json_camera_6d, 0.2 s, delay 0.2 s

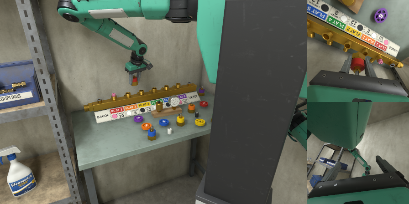R 332 -57 714, -77 -64 -1, 57 -69 44, 110. L -108 -117 1196, -16 76 63, -77 31 -56, 38. Base. Camera 609, -2 -89 -45
{"right": {"position": [0.332, -0.057, 0.714], "rotation": [0.291, -0.330, -0.898, 0.571, -0.693, 0.440], "gripper": 0.110}, "left": {"position": [-0.108, -0.117, 1.196], "rotation": [0.620, 0.575, -0.535, -0.769, 0.307, -0.561], "gripper": 0.038}, "base": [0.000, 0.000, 0.000]}

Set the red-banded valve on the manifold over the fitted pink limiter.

{"right": {"position": [0.332, -0.057, 0.714], "rotation": [0.290, -0.331, -0.898, 0.571, -0.694, 0.440], "gripper": 0.110}, "left": {"position": [-0.196, -0.090, 1.179], "rotation": [0.709, 0.539, -0.454, -0.678, 0.343, -0.651], "gripper": 0.028}, "base": [0.000, 0.000, 0.000]}
